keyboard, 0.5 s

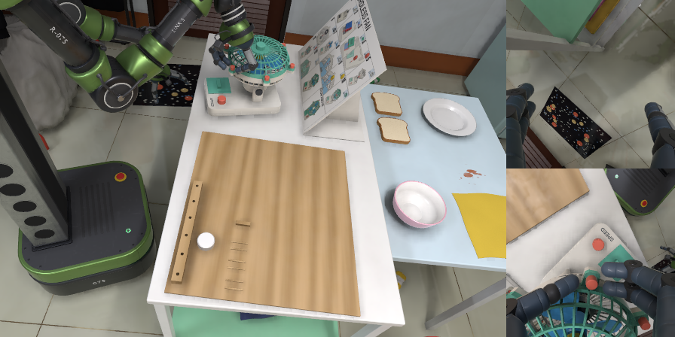R 13 620 819, -5 100 3, -87 -5 49, 23, tips 0 -21 130, 12 19 131, -12 20 131. L -227 1023 1182, 32 92 22, -76 39 -52, 126, tips 0 75 145, 12 -74 147, -12 -74 147. Base. Camera 1578, 9 79 61, 99 -11 0

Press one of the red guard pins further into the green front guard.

R> x17 thumb 0 9 0 index 0 -9 0 middle 0 -9 0
